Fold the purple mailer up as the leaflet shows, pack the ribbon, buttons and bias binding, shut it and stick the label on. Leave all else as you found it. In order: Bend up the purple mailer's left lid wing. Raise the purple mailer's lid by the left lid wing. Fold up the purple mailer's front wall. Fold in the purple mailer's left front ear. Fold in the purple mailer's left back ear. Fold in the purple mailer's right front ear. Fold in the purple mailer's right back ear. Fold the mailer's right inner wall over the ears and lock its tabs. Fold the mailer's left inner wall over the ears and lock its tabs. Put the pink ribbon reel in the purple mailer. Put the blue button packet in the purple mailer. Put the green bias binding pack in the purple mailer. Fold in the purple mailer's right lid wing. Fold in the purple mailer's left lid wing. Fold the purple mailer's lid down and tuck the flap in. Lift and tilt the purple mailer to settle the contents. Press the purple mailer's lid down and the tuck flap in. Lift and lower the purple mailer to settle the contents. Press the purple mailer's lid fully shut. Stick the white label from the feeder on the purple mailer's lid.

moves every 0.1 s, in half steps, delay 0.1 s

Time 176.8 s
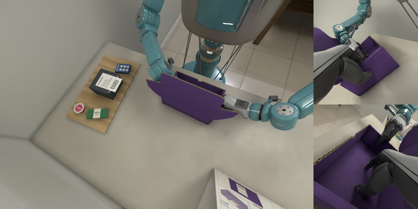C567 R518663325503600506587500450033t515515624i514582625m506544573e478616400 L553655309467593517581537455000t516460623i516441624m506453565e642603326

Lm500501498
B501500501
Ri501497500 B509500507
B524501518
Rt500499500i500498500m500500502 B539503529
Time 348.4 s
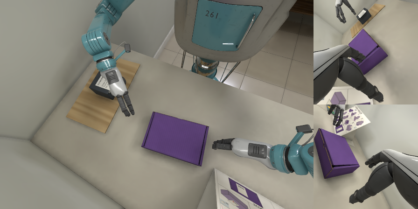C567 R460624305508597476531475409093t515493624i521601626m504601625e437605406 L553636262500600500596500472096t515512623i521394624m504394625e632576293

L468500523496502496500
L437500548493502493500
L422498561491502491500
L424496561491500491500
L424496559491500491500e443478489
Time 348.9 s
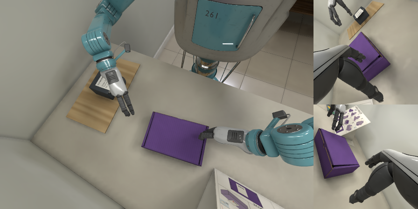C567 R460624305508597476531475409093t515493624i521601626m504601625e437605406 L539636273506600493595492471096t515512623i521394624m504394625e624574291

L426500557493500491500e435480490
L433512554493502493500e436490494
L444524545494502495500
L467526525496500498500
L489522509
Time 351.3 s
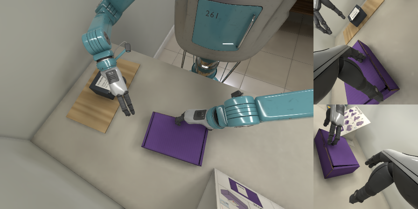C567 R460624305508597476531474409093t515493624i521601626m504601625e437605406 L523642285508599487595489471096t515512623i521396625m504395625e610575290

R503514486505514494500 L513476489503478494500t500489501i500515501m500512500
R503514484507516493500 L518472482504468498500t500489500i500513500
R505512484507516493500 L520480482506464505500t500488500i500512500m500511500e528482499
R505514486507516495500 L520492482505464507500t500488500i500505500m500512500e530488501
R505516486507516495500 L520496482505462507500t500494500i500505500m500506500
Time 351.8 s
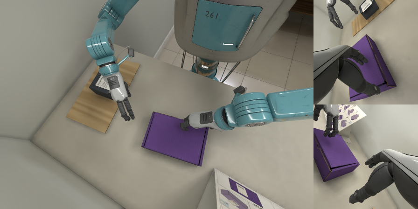C567 R462628302511597480517478404093t515493624i521601626m504601625e439608402 L527637282509599494600491498067t515495624i521415625m504411625e616571289

R505514484507516493500 L520500482507462507500t500495500m500505500
R505516484507516493500 L518500484507462509500t500497500i500504500m500501500
R505516484505516494500 L518500484505462509500t500488500i499508500m500504500
R503516486507516495500 L520500482505462507500t500498500i500502500m500501500
R503514486507516493500 L520500482505464507500i500498500m500501500
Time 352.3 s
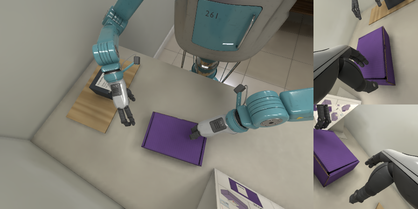C567 R463632298514598484501484401093t515493624i521601626m504601625e443612397 L532637277502600502595497532051t515485624i521422625m504417625e624572290

R505514486507516493500 L520500484505464509500
R505516486507516495500 L520500484505462509500
R505514484507516495500 L518502484507462509500
R503514484507516495500 L518504484507462509500t500501500e518510506
R503516484507516493500 L518504484505462507500
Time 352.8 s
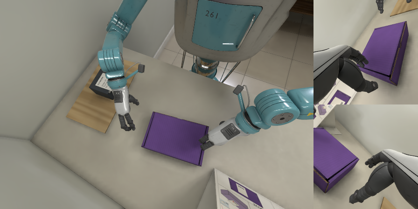C567 R464636294518597487485490402093t515493624i521601626m504601625e447615392 L537637273493599507578501563057t515489624i521417625m504417625e631576292

R505518486507516493500 L518508484505462507500
R507518487505516494500 L513514485505462509500
R505520486507516495500 L511522487505462509500
R507526485507516495500 L509528487505464507500
R509536485505514494500 L505536488505464507500
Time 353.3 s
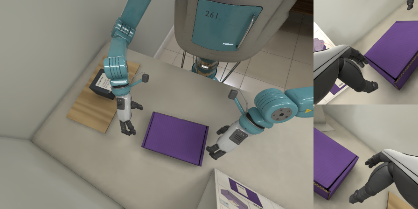C567 R466641290523597490470497405093t515493624i521601626m504601625e451618387 L540641269483598508551502586057t515489624i521417625m504417625e633582294

R511546489505512494500 L503544488505462509500
R513550491 L503548490505462509500e485536509
R515546493 L499546492505466507500e483532506
R518530496 L490530499504478504500e480522504
R521512494 L482510504
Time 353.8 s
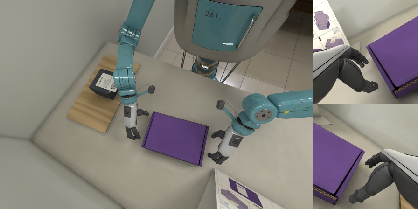C567 R470652288525596491465500406093t515493624i521601626m504601625e457622386 L539652267475597507523499597057t515489624i521417625m504417625e629591296

R523500492 L477500506
R521498494 L477500508
R515498495
hold
Ri501501500 L498500502
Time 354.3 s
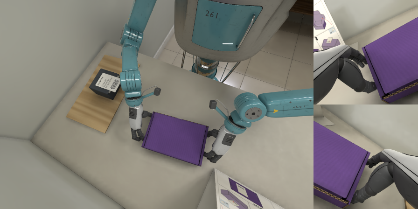C567 R474652287525597491465500406093t513493624i520601626m504601625e459622384 L536652268475597506522500597057t514489624i521417625m504417625e625591296

Rt503499501
Ri502501499
R504500498 L494500501t502501500
R508498497500500500500t504500500i503501499
R512488497501500506500i503503498 L496500502501500506500i501499500
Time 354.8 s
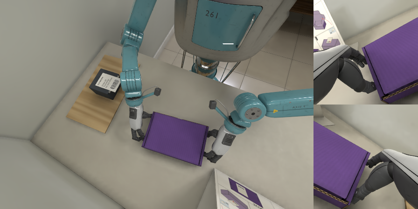C567 R474652286524597491465500406093t513492624i520599626m504601625e459622384 L535652267475597506522500597057t514490624i520418625m504417625e625591296

R516472496503500510500i503504498 L502500500503502512500t503500501
R523456494504498516500t505500500i503504497 L508500501506502521500
R529444493508498523500i504505497 L510502499508502527500t504500501
R535436489509498529500t506500500i504505496 L512504497509502531500i502499500
R541434488509498531500 L512506497511502533500t505501500
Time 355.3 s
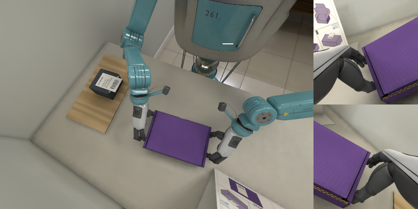C567 R478641285506600497465499406093t513493624i521602624m504601625e461619374 L538653267458590511523498597057t514489625i520417625m504417625e634594299

R545436486509498531500t506499500i503503499 L512506497511500533500
R549438487509500531500t507499500i503500501 L512506497509500533500t505501500
R552442485509500531500i503498502 L510506497509502533500i502500501
R556444485509498531500e533450427 L510508499511502535500
R558448483511498531500t508498500i503500501e531440427 L510508499511502535500t506502500
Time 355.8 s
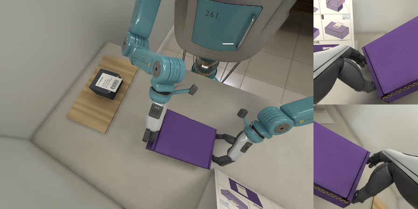C567 R488624282477597505465497406094t514493624i521602624m504601625e468609356 L542655265435573519523495597057t514489625i521417626m504417625e644597305

R558454483511498531500e543442432 L508508499509502533500i502500500
R558462483508498527500i503501501e545446444 L506506499507500531500
R553470487506498523500e523424448 L504504498508500527500i502500500
R539480490506500517500e506422458 L500500500506502521500
R523490494505500511500i502500500e507444473 L496496502503502514500t506502500
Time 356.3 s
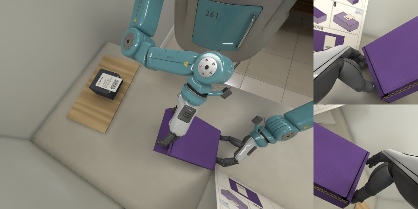C567 R499614279455588512466496406094t515492624i522602626m504601625e475591341 L545658265420555524524494597057t514489624i521417626m504417625e646601309

Rt507499500e505474488 Li502500500
hold
R504504500 L492490501500500504500t506501500
R504504498t508500500 L492492501
Ri501500500
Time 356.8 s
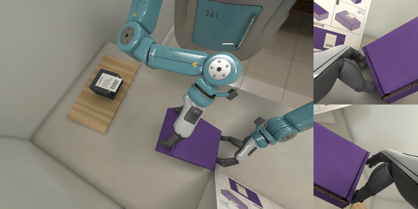C567 R500613278453588513466496406094t515492624i522602626m504601625e475588339 L545659265418552524524494597058t515490624i521417626m504417625e646602309

hold
Li502499499
R514498497502500502500e509486491 L494492501500502504500
R531488493503500506500t508501501e524460478 L498496500501502510500t507501500
R539484490503500508500e534452475 L500498498503500512500i501500500
R537486489501500508500t508502501e536458479 L498498500503500512500
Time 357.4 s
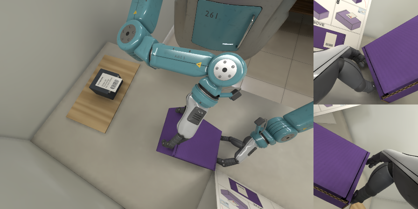C567 R504611277450586514467496406094t515492624i521601626m504601625e479581336 L546659264417550525525494597058t515489624i522417625m504417625e646602309

R525492494e523470486
R508500499e505484494 Li501500501
R485514505499500494500e476492504 L490486501498500498500
R461526512497500488500t508501500e442494517 L486480503497500492500
R444538517494500479500i501499499e419496528 L479474506494502483500
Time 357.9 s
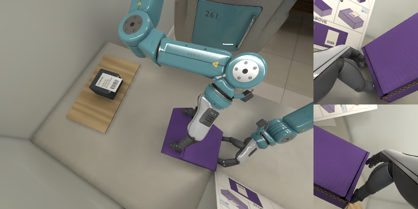C567 R505610277450585514467496406093t515493625i521602625m504601625e476576336 L546660264416549525525493597057t515489624i522417626m504417625e646602310

R436548520491502471500e403512545 L477472506490502475500
R438554522489502465500 L475472508489502469500t507502501i501500500
R440558520489500463500 L473474508489502467500e482474474
R444560519487500463500i502500501 L471474509489502467500e475472469
R448566515488500461500 L471476507489500465500
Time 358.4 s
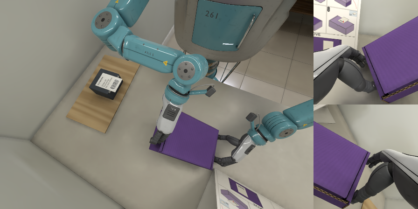C567 R489623282475597506466497406094t515492624i521601624m504601625e452583352 L542656265433571520523495597057t515489625i521417626m504417625e644597304

R453568512489500463500e446552579 L469480505489500467500i501500500
R459566506489500465500t509502501e459546572 L468482501489502469500
R466564501489500467500 L468484499491502471500t504502500i500501500m500501500
R470562497491500469500i502498501 L468488497491502473500t502496500i500503500m500502500
R476556494491500473500t509502500 L470490497492502475500t501492499i500506499m500503499
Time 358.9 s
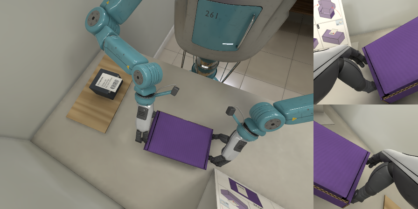C567 R477640283505600497465499406093t515493624i521602625m504601625e441593370 L538653264458590511522498597058t514490625i521418625m504417625e632593298

R483548492492502477500 L474494498494502479500t502490499m500503499
R491538493494502481500 L478496498495502485500i501505500
R495528493495500485500t508503501 L482498500497502490500t502497500i501502500m500500501
R498520496497500488500 L486498503497502492500t502501500i501501500
R502514498497500492500 L487500505499502494500t502502500i501501500m500498500
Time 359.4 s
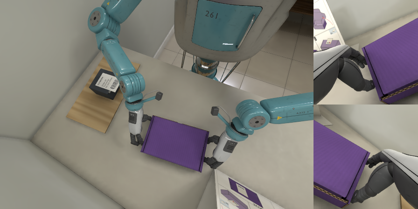C567 R473651282521597492465500406093t516493624i522601626m504601625e440597375 L534652262473596507522500598049t513483624i520419625m504420625e624591295

R500508500497500494500 L496500504t502503500i501500500
R494502501 L504500502
R487494505i500498500 L514494499500502500500t502503500m500499500
R479482506t505502500i499499500 L520482496e520480496
R479458506t501501500i499501500 L519456494i501500500
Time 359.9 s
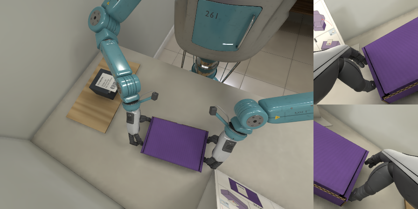C567 R471651283525596490465499406090t522495625i522599626m504601625e438597378 L536652262475597506523500597053t514487624i520418625m504418625e626589295

R486428503t495498500e480462502 L513426495t501502500i501499500
R494428501t493497500i499501500 L506428497m500499500
R498462502 L502464500
L500492500
Rt498499500
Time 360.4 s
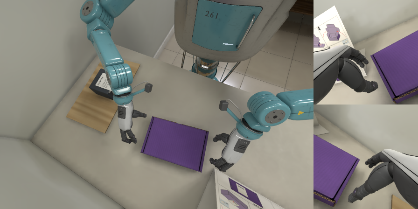C567 R468639283525596490465499406093t516493625i521601626m504601625e435591378 L538639262475597506523500597056t515489624i521418625m504417625e628583293

hold
hold
R497496516499512510500t500502500m500497500 L489500507496516498500t500496500i500503500m500502500
R495494532496524522500t500508500i500495500m500492500 L477498514492530495500t500494500i500505500m500505500
R492492539492528525500t500511500i500491500m500488500 L470496517490536495500
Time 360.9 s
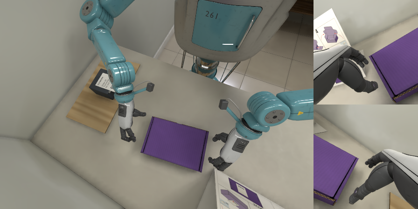C567 R467638286516598487457495410090t515494625i521600626m504598625e435591380 L536638263477597506533502594052t515486624i521420625m504419625e628583293

R492492539492528525500i500490499m500488500 L470496517490536495500t500496500i500505500m500505500
R492492537492528525500t500507499i500491499m500488500 L472496517490536495500t500497500i500504500m500505500e486484495
R495492536492528525500t500510500i500490500m500488500 L472496517490536495500t500494500i500504500m500502500
R495492536494530526500t500511500i500488500m500488500 L472496515490536495500t500500501i500501500m500501500
R494492538494530526500t500511500i500488500m500488500 L472498517491536493500t500495500i500504500m500502500
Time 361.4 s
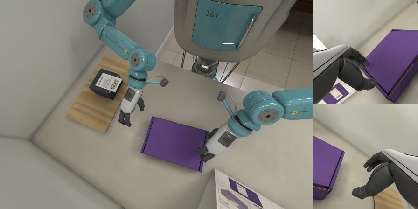C567 R464636296489597479438476425056t515510625i521583626m504579625e436595381 L529637267484599504563507578040t516480624i521426625m504424625e624579292

R493492535493528527500t500510500i500489500m500489500 L472498517491536493500t501486497i499510498m500506499
R492494537493528527500t500509500i500490500m500495500 L472498517490536495500t500501500i500499500m500501500
R495494536494528526500t500509500i500495500m500497500 L470496517492536495500
R497494530492526523500t500503500i500496500m500499500 L472496517492534495500
R506494517492518517500t500500499e547572509 L479496512492526497500
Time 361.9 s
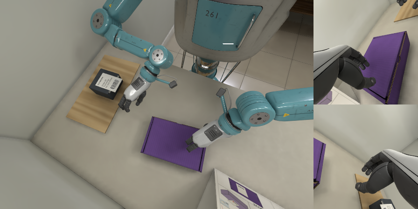C567 R462633306461589478429456445032t515523625i521571626m504570625e441601377 L521637272490599500585509552039t515480624i521426625m504426625e618576290

R498500518497514514500t500505499i500494499m500497499e566610542 L487500509494518497500
R488504523501516512500t500502500i500499500m500499500e552580541 L491500507496514498500e488486497
R488500519499512512500t500504499i500497499m500499499e534540521 L489498507498512498500
R493498511497510510500t500500501i500502500m500501500e533534515 L489498505498512498500
R494500518497516514500e548548521 L485498509494518497500
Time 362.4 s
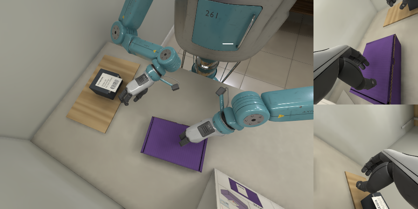C567 R460633310450584481428447455026t515526624i521567625m504568625e454619384 L518637274492600497592508539041t515481624i521425625m504426625e615573290

R493500527494522522500t500499501e564554526 L479496514492528495500
R493500533494526526500e568550527 L474498518492534495500
R493500535492528525500e562540524 L472496517490536495500
R493502535492530525500e556532519 L472498517491536493500
R491502533491530527500e551526517 L472500517491536493500
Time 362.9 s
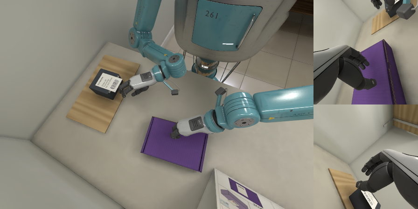C567 R457632319430571491433430476029t515525625i521569625m504569625e470631390 L512636278495599491599506509041t515481624i521425625m504426625e607570289

R491502533491528527500e547522514 L474514518490534495500
R491504533491528527500e545518514 L479534514492530497500
R491506533494528526500e545516512 L487540511496520498500
R491506531494528526500e545514510 L493530505
R491504533492528525500e546512506 L498522500
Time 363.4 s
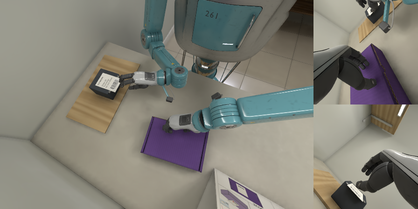C567 R454633329415552508448415497029t515525625i521569625m504569625e483636394 L507642281496599487599503487041t515481624i521425625m504426625e600574290

R491504533492528525500e546508504 L500522498498500500500
R492504523494522520500e534506501 L502524498t499499500
L504524498t499498500
hold
Lt499497500
